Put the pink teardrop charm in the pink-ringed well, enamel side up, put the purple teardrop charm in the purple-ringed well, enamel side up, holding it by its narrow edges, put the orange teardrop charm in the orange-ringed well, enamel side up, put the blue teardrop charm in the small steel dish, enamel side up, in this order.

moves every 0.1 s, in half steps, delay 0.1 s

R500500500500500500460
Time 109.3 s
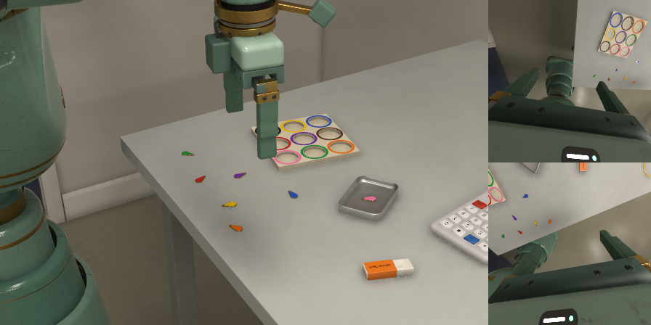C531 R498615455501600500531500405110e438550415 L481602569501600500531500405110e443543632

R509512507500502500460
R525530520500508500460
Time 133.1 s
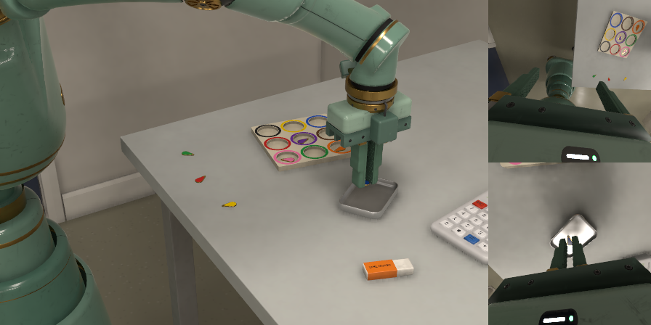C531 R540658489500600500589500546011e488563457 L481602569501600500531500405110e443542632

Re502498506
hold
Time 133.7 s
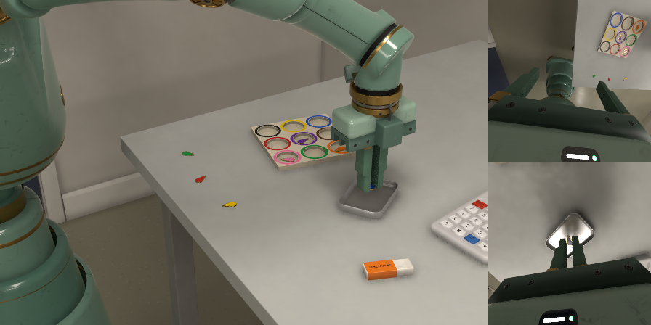C531 R540659489501600500589499546011e489563459 L481602569501600500531500405110e443542632

R501520497e507502517
R500512500e506500515
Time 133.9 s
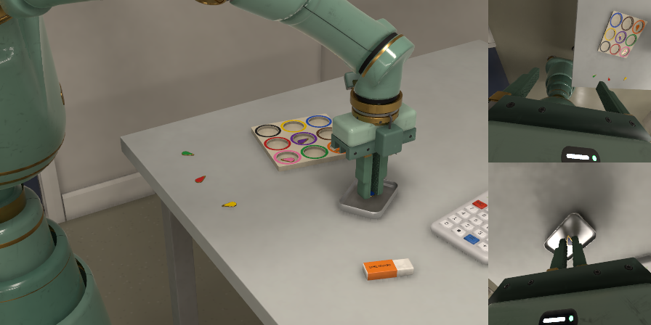C531 R540662489501600500589499546011e490563461 L481602569501600500531500405110e443542632

R499506498e504498511
R500502500500500500507
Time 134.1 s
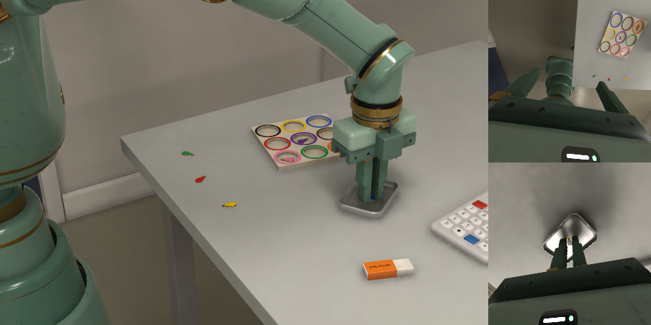C531 R540663489501600500589499546011e490563462 L481602569501600500531500405110e443542632

R498500501
hold
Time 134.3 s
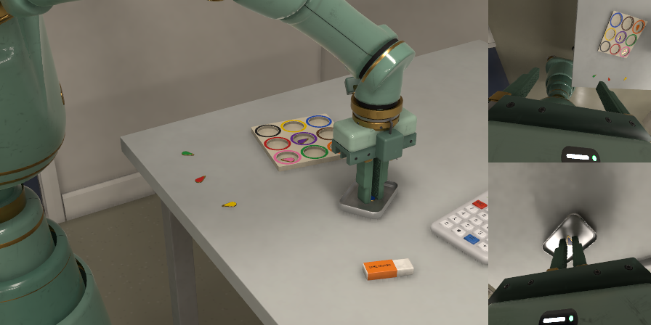C531 R540663489500600500589500546018e490563462 L481602569501600500531500405110e443542632

hold
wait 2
R497480499
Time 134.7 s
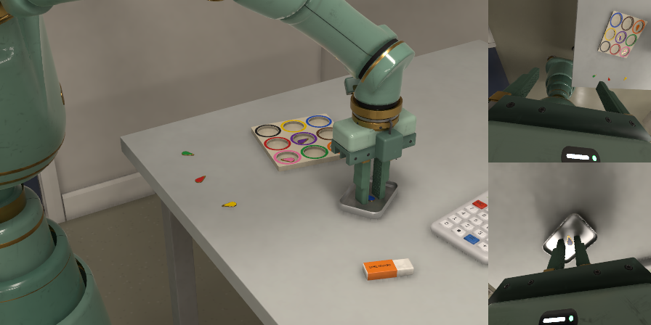C531 R540663489500600500589500546018e490563462 L481602569501600500531500405110e443542632

R497462499500500500540
R491448499500500500540
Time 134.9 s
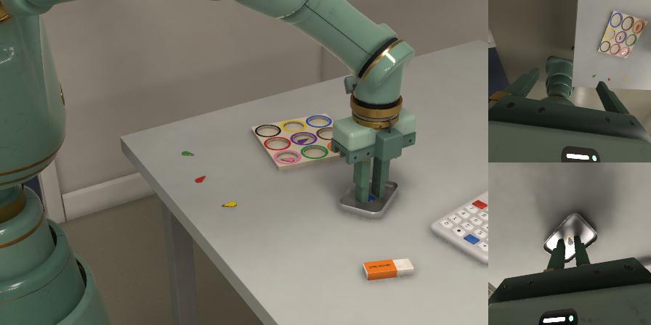C531 R540660488500600500589499546019e489560461 L481602569501600500531500405110e443542632

R483440500500500500540e478466468
R476434499500500500540e474464461
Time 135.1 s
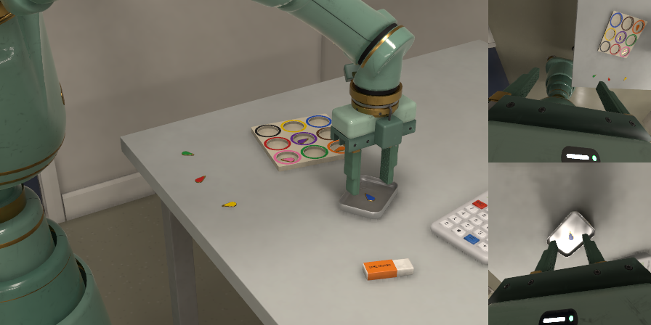C531 R539654489501600500589499546072e487556458 L481602569501600500531500405110e443542632

R471436497500500500537
R473446498
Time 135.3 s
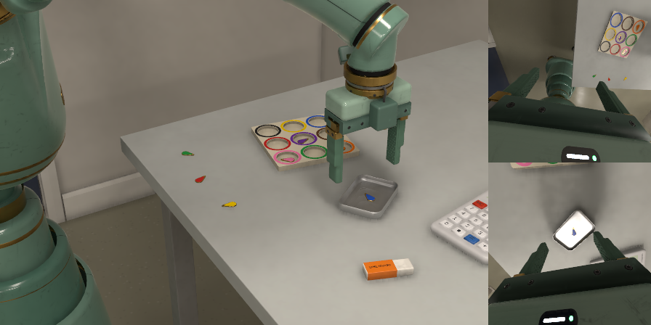C531 R536647488501600501589499546110e484552454 L481602569501600500531500405110e443542632

R480462499
R489482500
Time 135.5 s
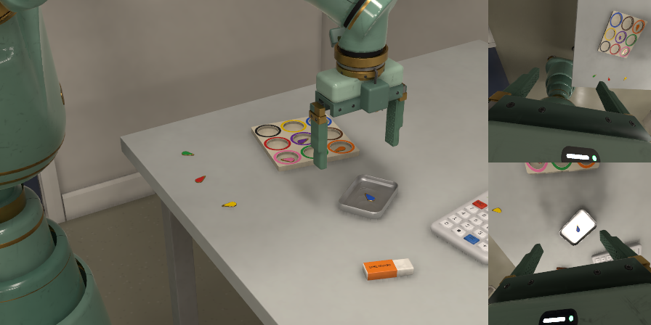C531 R534642488501600501589498546110e482549452 L480602569501600500531500405110e443542632

R496494500
hold
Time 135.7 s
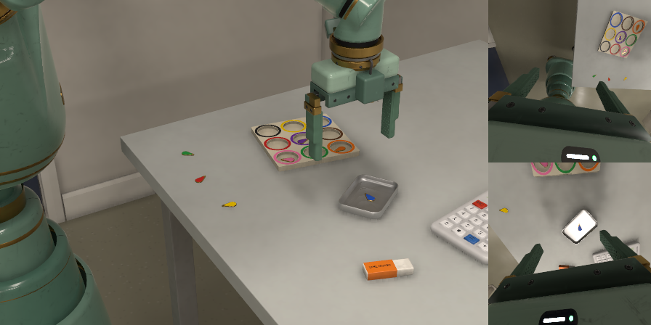C531 R533640488501600501589499546110e482548452 L481602569501600500531500405110e443542632

hold
hold
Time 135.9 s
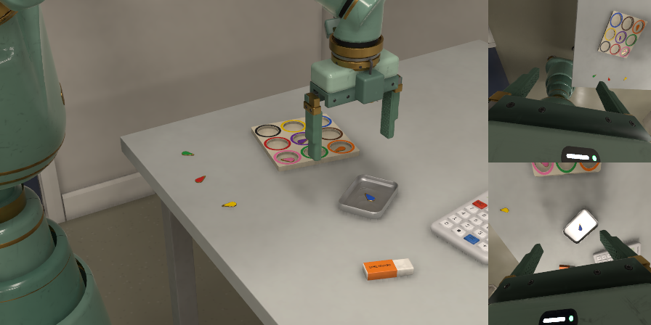C531 R533640488501600501589499546110e482548452 L481602569501600500531500405110e443542632

hold
hold
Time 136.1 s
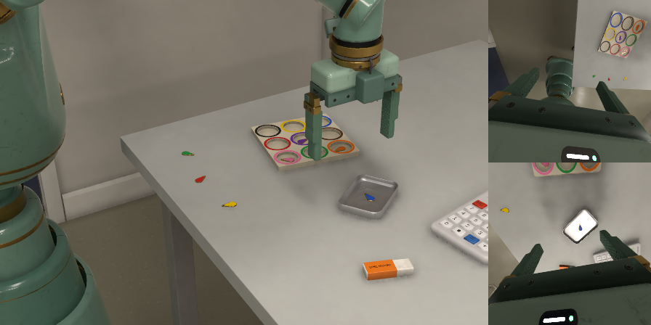C531 R533640488501600501589499546110e482548452 L481602569501600500531500405110e443542632

hold
hold
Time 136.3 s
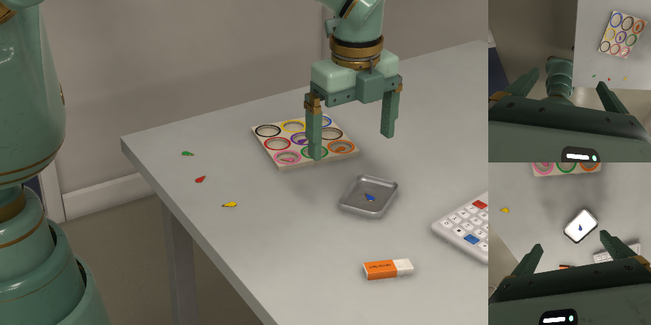C531 R533640488501600501589499546110e482548452 L481602569501600500531500405110e443542632

hold
hold
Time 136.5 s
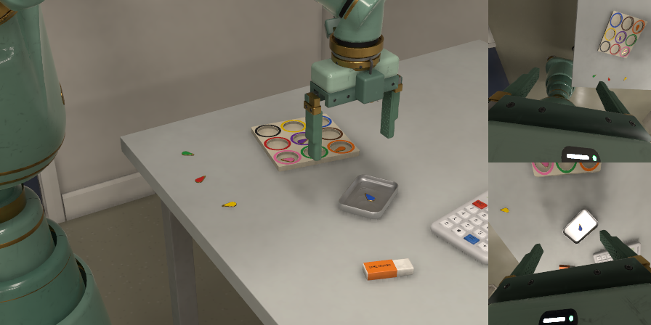C531 R533640488501600501589499546110e482548452 L481602569501600500531500405110e443542632

done
